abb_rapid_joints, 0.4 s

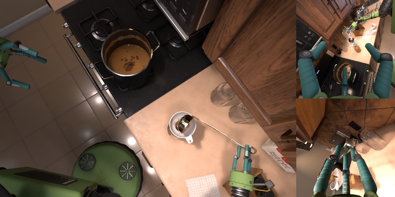R joints 136 138 -119 88 -46 41 -53, 353 -647 295, 99 -4 -10, -8 -90 -42, 28. L joints 74 34 -24 97 -56 82 -31, 424 54 601, -12 -96 -26, -98 15 -11, 102. Torso joints 934. Camera 266 -287 1203, 22 5 -97, 21 -98 0
T_ROB_R: MoveAbsJ [136.4,138.4,-119.4,88.3,-46.1,41.1,-52.8], vmax, fine, tool0;
T_ROB_R: g_MoveTo 27.8;
T_ROB_L: MoveAbsJ [73.8,33.9,-24.0,97.4,-55.8,82.4,-31.1], vmax, fine, tool0;
T_ROB_L: g_MoveTo 102.0;
Set_torso [933.8];

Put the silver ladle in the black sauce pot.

T_ROB_R: MoveAbsJ [130.4,135.4,-109.1,99.9,-54.1,38.1,-55.9], vmax, fine, tool0;
T_ROB_R: g_MoveTo 17.8;
T_ROB_L: MoveAbsJ [74.0,33.9,-24.0,97.3,-55.8,82.5,-31.0], vmax, fine, tool0;
Set_torso [932.9];
